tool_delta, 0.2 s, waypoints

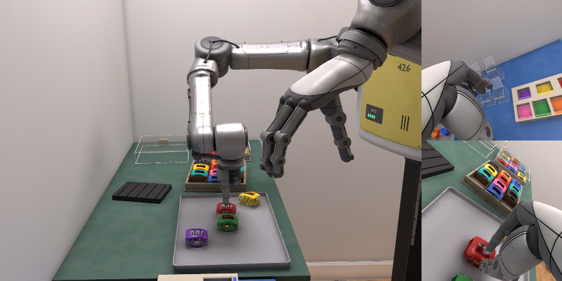R 32 494 1073, 0 100 0, 5 0 100, 6, tips 16 34 134, 17 66 135, 7 47 80, -11 43 72. L 134 201 564, 0 100 0, 94 0 35, 104, tips 9 10 133, 25 -112 135, 7 -113 135, -11 -113 131. Base. Camera 566, -1 29 96, 100 2 0

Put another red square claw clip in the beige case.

R500502500500500500501t500500500i500500500m500500500r500500500 L500500500 B500500500
